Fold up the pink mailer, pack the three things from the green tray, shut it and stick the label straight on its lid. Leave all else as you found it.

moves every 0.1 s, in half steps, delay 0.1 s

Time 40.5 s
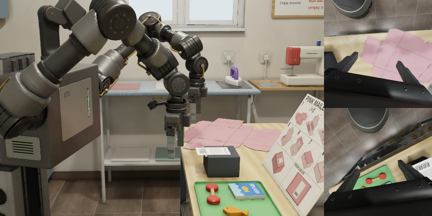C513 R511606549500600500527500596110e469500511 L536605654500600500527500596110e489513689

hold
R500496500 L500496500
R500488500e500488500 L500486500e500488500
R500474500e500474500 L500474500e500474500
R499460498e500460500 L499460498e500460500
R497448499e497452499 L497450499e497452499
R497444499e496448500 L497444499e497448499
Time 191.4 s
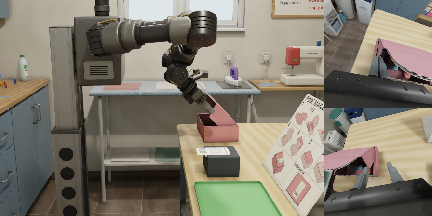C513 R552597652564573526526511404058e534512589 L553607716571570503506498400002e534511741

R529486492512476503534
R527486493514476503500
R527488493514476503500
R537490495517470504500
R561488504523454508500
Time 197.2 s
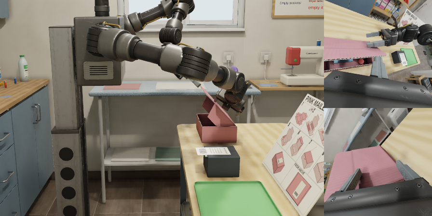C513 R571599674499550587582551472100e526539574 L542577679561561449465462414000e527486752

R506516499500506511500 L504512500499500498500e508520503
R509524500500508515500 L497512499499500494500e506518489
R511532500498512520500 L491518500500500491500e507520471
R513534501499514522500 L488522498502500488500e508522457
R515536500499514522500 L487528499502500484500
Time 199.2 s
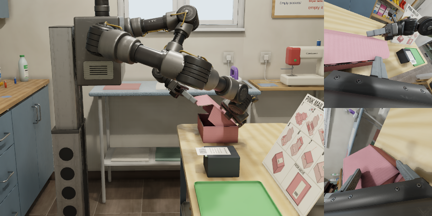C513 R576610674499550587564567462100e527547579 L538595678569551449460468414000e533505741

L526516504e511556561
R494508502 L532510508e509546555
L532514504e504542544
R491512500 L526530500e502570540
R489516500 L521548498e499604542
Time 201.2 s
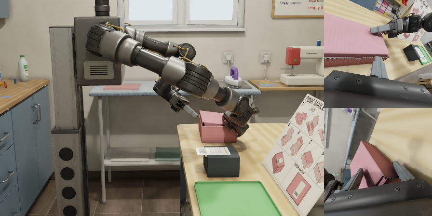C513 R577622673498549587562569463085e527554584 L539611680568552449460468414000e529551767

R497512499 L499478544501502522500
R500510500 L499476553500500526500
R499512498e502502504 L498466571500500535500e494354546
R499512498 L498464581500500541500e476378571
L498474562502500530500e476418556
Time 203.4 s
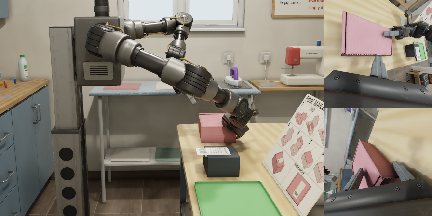C513 R576624673498549587562569463085e527555584 L539601698549570448472456415000e528513785

R513492499 L500502500
R523476492
R524442459
R505422421500504500500
R481422391503526507500
R455442380508548518495
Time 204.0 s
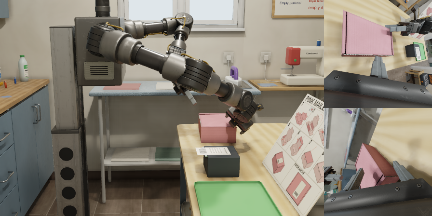C513 R580615667499550587562568462084e527549579 L539601699549570448472456415000e528514785

R436466382510564524500
R428476385511568526500
R425484387511568526495
R423484387513568525500e359476400
R423486387513570525495
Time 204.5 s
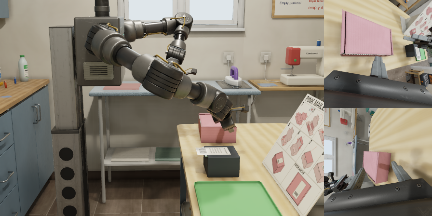C513 R566606639532547582525579445075e498547545 L539601698549570448472456415000e528514785

R422486386511570526500
R423486387511570526495
R425486387510568524500
R424486389510568524495
R425486388510568524500
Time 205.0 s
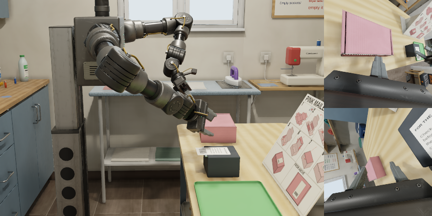C513 R547602611564550558476585452065e466537529 L539601698549570448472456415000e528514785

R424486389511568526495
R425488387511570526500
R425488387511568526495
R430488395510564522500
R452492429506542515495
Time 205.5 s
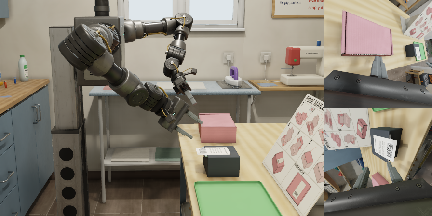C513 R529599584576562522440579485051e444520526 L539601698549570448472456415000e528514785

R480498469503520507500
R498502494499504503495
hold
R501500502500498500495
R501500502
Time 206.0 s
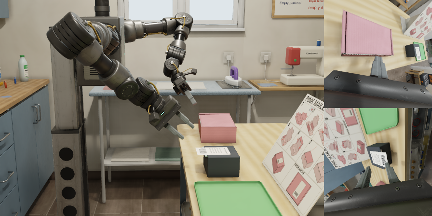C513 R523598575574567509433574499041e438514526 L539601698549570448472456415000e528514785

R500500500500500500500e496506500
R500500500
hold
hold
R503520512508490492500
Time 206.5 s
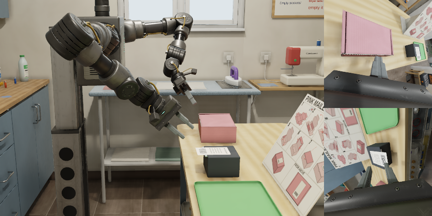C513 R523598575574567509433574499036e438514526 L539601698549570448472456415000e528514785

R507540521514480483500
R509554526517474475500
R512552523517476473500
R522552521515480478500
R536550517511484484500
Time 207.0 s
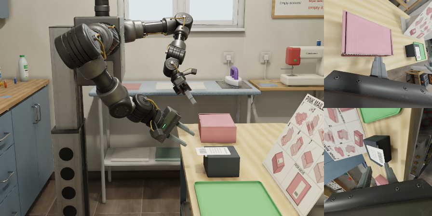C513 R524606579580555526444583498036e444523526 L539601698549570448472456415000e528514785

R544542511507492491500
R542532506
R529516502
hold
hold
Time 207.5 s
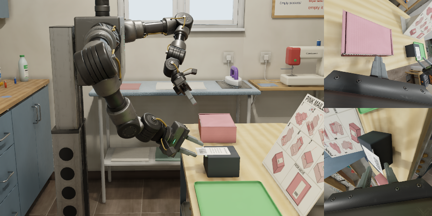C513 R533616581581547535450587499036e455533527 L539601698549570448472456415000e528514785

R497500499500500500464
hold
hold
hold
hold
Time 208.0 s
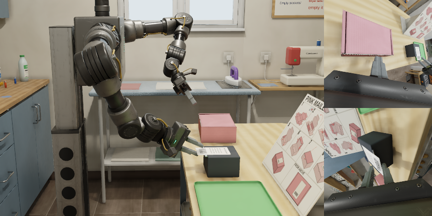C513 R533616581581547535451587499023e455533527 L539601698549570448472456415000e528514785

hold
R496508502
hold
hold
hold
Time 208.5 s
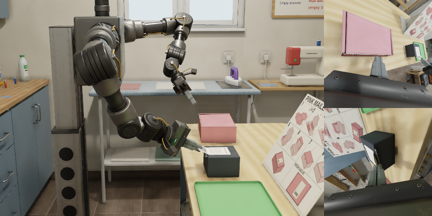C513 R534614581583545534453588499001e455533527 L538601698549570448472456415000e528514785

R498494501
R501474502
R510446502
R520422502500500504500 L498498501
R533400505501500506500
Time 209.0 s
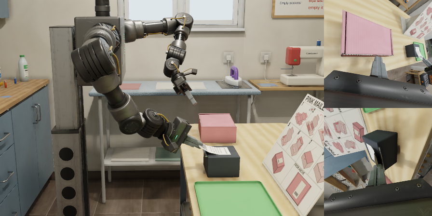C513 R535610581582546535451587500000e452530526 L539601698549570448472456415000e528514785

R539392514500500509500
R542408547500500509500
R538440584500500509500 L507502501501500502500e499500503
R533474616500500511500 L538504507502500510500e492502521
R531494626500500511500 L574508516503500518500e485510537
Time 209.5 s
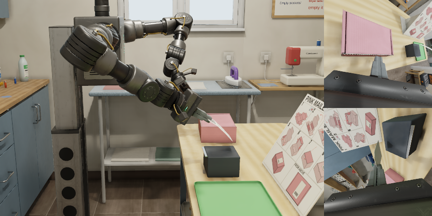C513 R543589589579551534446584500000e449523526 L539601698549570448472456415000e528514785

R529504631500502511500 L598510525505500522500
R528506630500502511500e649552542 L601512526506502524500
R526504630500500511500e665538564 L602510523506502524500
R525506629500500511500e680516583 L600510520504502524500
R525508629500500511500e687492609 L598510521504502524500
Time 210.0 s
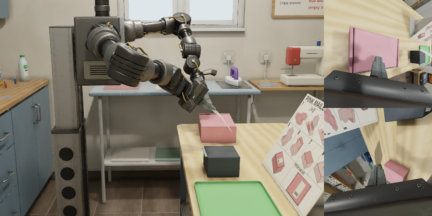C513 R550588620574558534439579500000e480536533 L560604703536579451479455413000e526513789

R526506630500502509500 L595508522505500522500
R528504630498502510500 L562506517504500514500
R527504628498502512500 L525502507
R526504626498502512500 L501500502
R522506626498502512500
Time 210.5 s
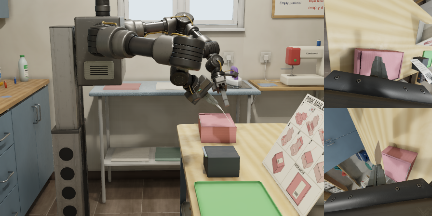C513 R557590651570563534433574501000e523528566 L577606707523585453485455412000e529513783

R523506623500502511500
R522506617500502511500e543472640
R520506596500502509500
R513502575
R505502541
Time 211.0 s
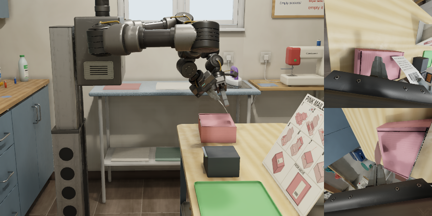C513 R562591680565569532427568501000e538519603 L577605707524585453485455412000e529513783

R501500517501500502500
hold
hold
hold
hold
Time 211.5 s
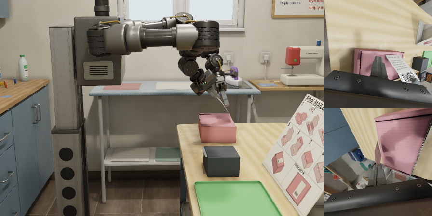C513 R563591685564570532426567502000e539519608 L577605707524585453485455412000e529513783

hold
L498500501
hold
hold
hold
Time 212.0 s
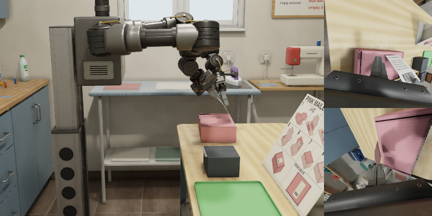C513 R563591685564570532426567502000e539519608 L577605707524585453485455412000e528513783

R498514501
R496528502500502500500
R488534503
R482528503 L500500500
R475526502500502500500
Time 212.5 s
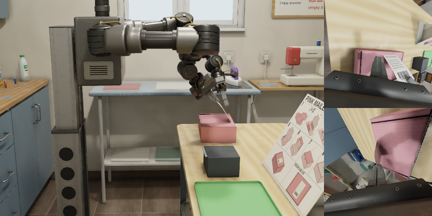C513 R562596685564570532426567502000e539522609 L577605707524585453485455412000e528513783

R472526501
R472528501
R474530500 L498500496
R478532499 L496502471
R480532500 L492504440
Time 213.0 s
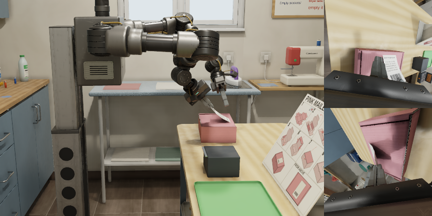C513 R556603686564570531426567503000e540528613 L577605707524585453485455412000e528513783

R480534500e500526511 L490504422500502500500
R485534500e499528507 L491506419500502500500
R487536499e497528503 L492514427
R489536500 L491526439
R494524501 L493536464
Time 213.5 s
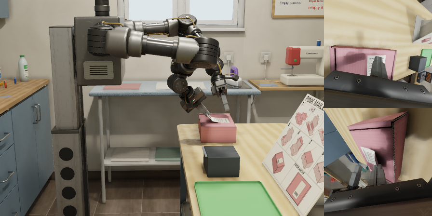C513 R552611686564570531426567503000e539534615 L575608689523585452484455412000e532515771

L496538486500502500500
L497540499
R498502501501500502514 L498534501
L500522500
L500508500
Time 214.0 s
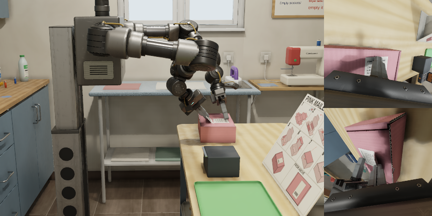C513 R551613686565570531426567503002e539537615 L574616686523585452483455412000e534522766

R500500500
hold
hold
R500500500
R494498501
R485494500
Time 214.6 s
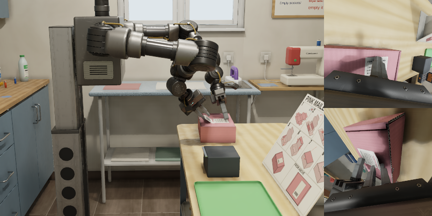C513 R551613686564570531426567503014e539537615 L574616686523585452483455412000e534523766

R473486503500500509500
R465478495501500517516e505456517
R471470463501500517500e507442475
R480464424498500512500
R487460399499500507500
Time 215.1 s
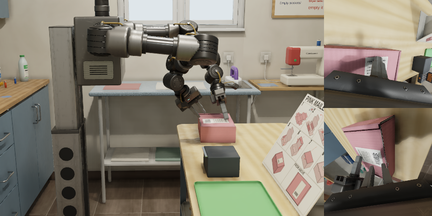C513 R545609684559575532421561503028e540531617 L574616686523585452483455413000e534523766

R489460394501500506500
R489460394501500506500
R490462402501500506500
R494474435
hold
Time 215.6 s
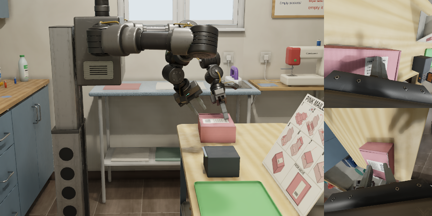C513 R542600660555578532418557503030e535522588 L574616686523585452483455412000e534523766

hold
hold
R501500502
hold
hold
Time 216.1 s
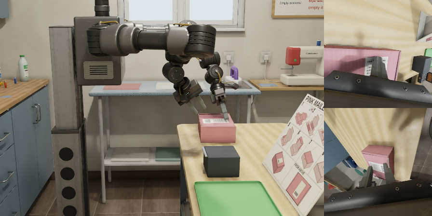C513 R541598656554578532417556503030e532522583 L574616686523585452483455412000e534523766

L500490500e500484496
L496474500
L468468501
L438478503
L443498503
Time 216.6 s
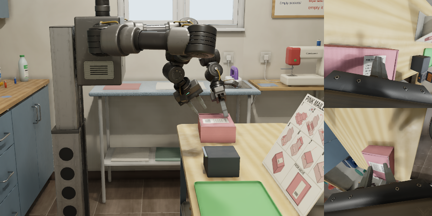C513 R542598656554578532417556503030e532522583 L572613686523585452483455412000e533519767

L468516503
L489530500
L497532499
L499520498
L500506500
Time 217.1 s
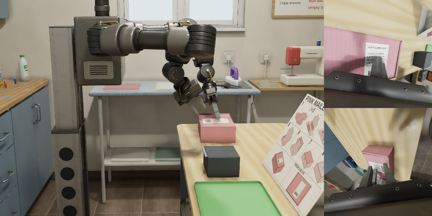C513 R541598656554578532417556503030e532522583 L564616687523585452483455412000e533521769

L498488501
L494472501
L468468501e497470508
L440480502e496478515
L443500503e498494510
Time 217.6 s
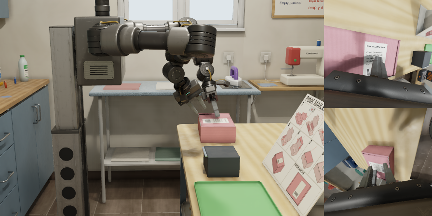C513 R542598656554578532417556503030e532522583 L563612686523585452483455412000e533518770

L468516503
L492530501
L498532501
L502520499
L500504500
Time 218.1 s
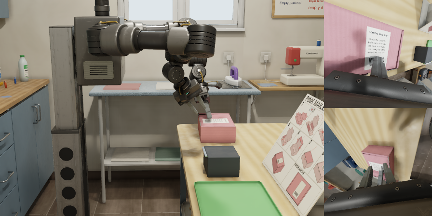C513 R541598656554578532417556503030e532522583 L555615687523585452483455412000e532521771

L498484501
L499464507
L503450536
L504450570500500500530e477454569
L504454594e469454583
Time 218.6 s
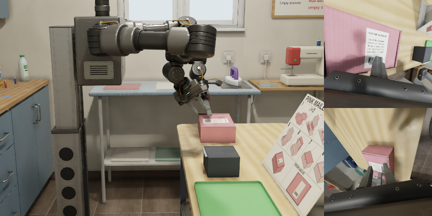C513 R541598656554578532417556503030e532522583 L555611689523585452483455412000e532517774

L504454601
L504454599
L505454596e449486598
L504454594e445488594
L503458592e444484583
